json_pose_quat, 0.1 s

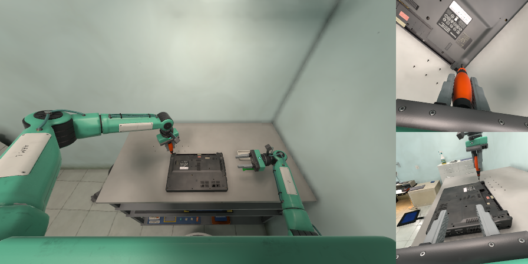R 525 -228 119, -1 99 -12, 100 1 0, 50. L 618 163 125, 0 1 -100, -52 85 1, 26. Base. Head 0 46. Camera 134 0 759, 69 0 -72, 0 -100 0
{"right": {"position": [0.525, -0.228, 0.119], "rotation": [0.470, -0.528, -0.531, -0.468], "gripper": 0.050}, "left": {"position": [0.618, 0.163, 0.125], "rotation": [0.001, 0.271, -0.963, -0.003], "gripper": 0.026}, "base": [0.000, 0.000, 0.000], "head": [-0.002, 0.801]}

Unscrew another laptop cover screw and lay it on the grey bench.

{"right": {"position": [0.526, -0.228, 0.118]}, "left": {"position": [0.618, 0.163, 0.120], "rotation": [-0.001, 0.514, -0.858, 0.002], "gripper": 0.000}}
